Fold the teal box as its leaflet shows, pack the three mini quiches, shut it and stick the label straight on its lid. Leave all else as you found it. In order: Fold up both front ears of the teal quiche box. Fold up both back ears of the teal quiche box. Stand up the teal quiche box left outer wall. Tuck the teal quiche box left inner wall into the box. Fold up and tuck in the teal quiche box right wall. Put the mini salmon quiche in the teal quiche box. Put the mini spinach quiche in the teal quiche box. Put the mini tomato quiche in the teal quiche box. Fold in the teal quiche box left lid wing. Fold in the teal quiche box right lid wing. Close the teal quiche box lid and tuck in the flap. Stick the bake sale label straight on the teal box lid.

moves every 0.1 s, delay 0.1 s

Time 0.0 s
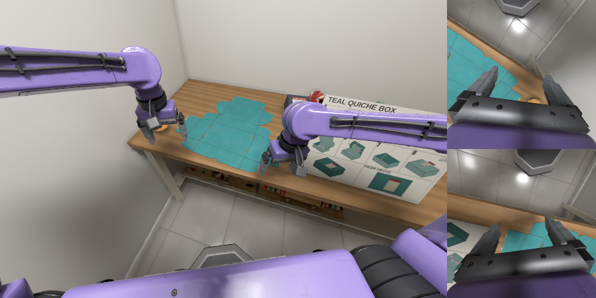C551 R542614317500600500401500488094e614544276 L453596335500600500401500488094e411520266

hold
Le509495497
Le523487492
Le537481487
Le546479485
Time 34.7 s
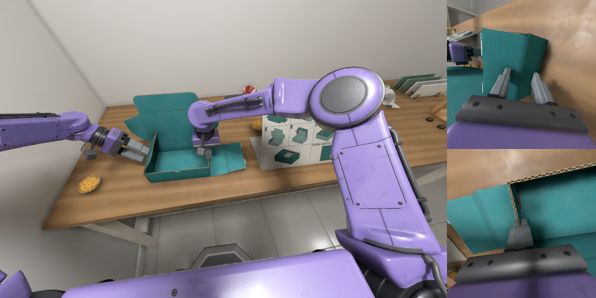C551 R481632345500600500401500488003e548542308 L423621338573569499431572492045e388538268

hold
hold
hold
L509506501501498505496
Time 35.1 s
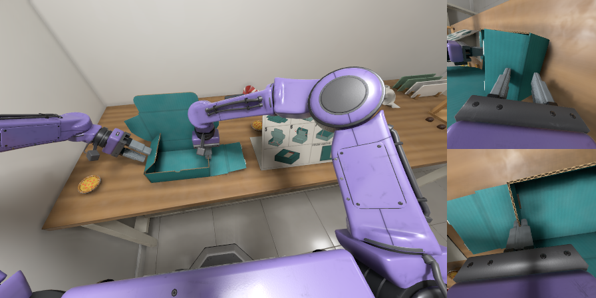C551 R481632345500600500401500488003e548542308 L424621338572569500431572492045e389537268

L515512501502495511490
L515516500502494523500
L511516500501495534493
L504514500499497540500
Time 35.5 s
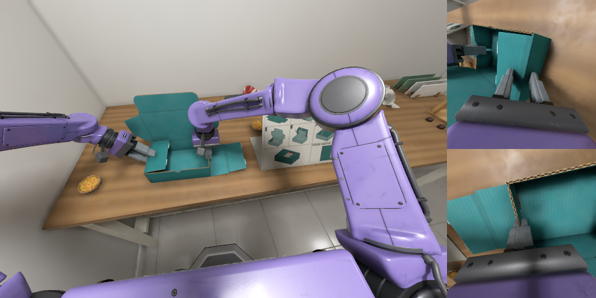C551 R482632345500600500401500488003e548542308 L427624338563578505423563490031e392533268

L501512500497499541493
L498512500495499538500
L498512500495500535514
L498518500496500531500
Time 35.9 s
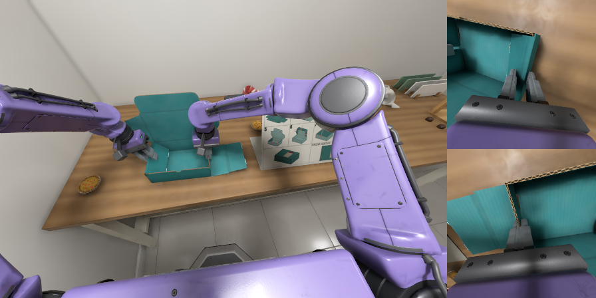C551 R481632345500600500401500488003e548542308 L427627338526597504404526487028e414521271

L499524500496500527500
L498528500497500523500
L496529500497500518500
L494522500498500512500
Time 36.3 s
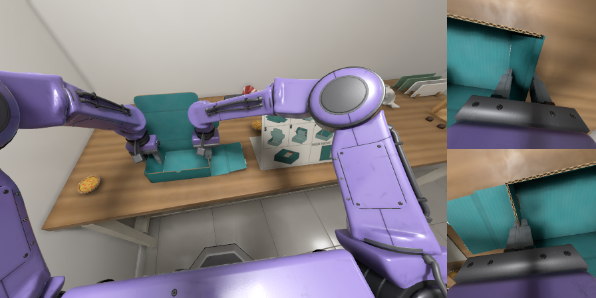C551 R481632345500600500401500488003e548542308 L427633338498600500401498487039e435521276

L493513500499500506490
L492505500
L490502499499500502490
L491502499499500502490
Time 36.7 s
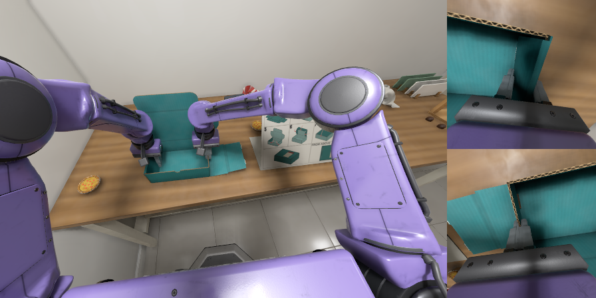C551 R481632345500600500401500488003e547542308 L425637338492600499401492487030e440524279

L493501499499500503490
L495501500499500503490
L496502500499500503490
L498502500499499503490
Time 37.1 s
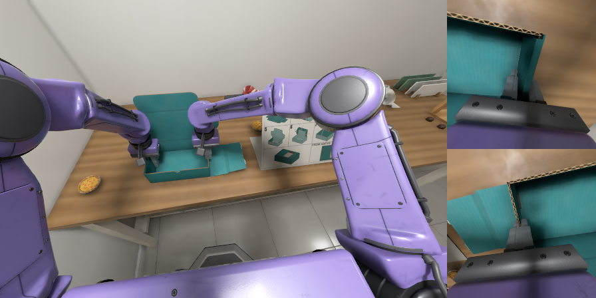C551 R481632345500600500401500488003e548542308 L424637338492600499401492487016e439523279

L499502500500499502492
L501501501500500497492
L503501501501500493496
L503502501501500493500
